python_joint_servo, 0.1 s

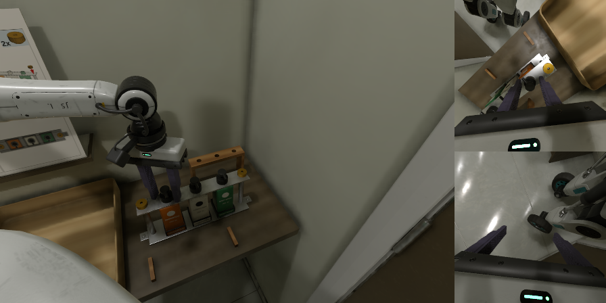R joints -48 5 27 59 -111 47 -16, -136 -317 484, 2 35 -94, 89 42 18, 128. L joints 116 80 -121 124 -89 83 -114, 352 356 942, 0 0 -100, -40 92 0, 48. Torso joints 391. Base. Head 32 40. Camera 142 45 1370, 65 41 -64, 53 -85 0
right.servo_j([-0.838, 0.093, 0.478, 1.027, -1.941, 0.828, -0.284])
right.gripper.move(0.128)
left.servo_j([2.025, 1.396, -2.118, 2.159, -1.560, 1.444, -1.993])
left.gripper.move(0.048)
torso.move(0.391)
base.move(0.000, 0.000, 0.000)
head.move(0.560, 0.699)

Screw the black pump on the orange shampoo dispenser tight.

left.servo_j([2.027, 1.396, -2.116, 2.159, -1.558, 1.447, -1.996])
